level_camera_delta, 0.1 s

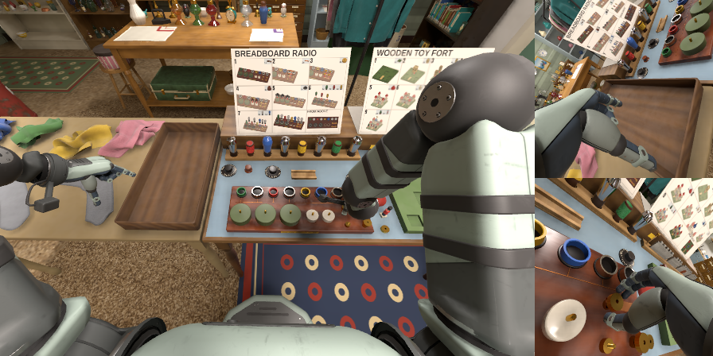R 257 584 314, 0 100 0, 55 0 83, 33, tips 12 16 104, 20 62 105, 5 62 105, -8 34 55. L -380 423 283, 0 100 0, -52 0 -86, 61, tips 12 11 103, 13 -89 104, 5 -36 62, -9 -34 55. Base. Camera 1398, 0 80 59, 100 0 0

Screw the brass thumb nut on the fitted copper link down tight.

R501500501500462500501t500500500i500500500m500500500r500500500 L500500500500500500501t500500500i500499500m500500500r500500500 B500500500
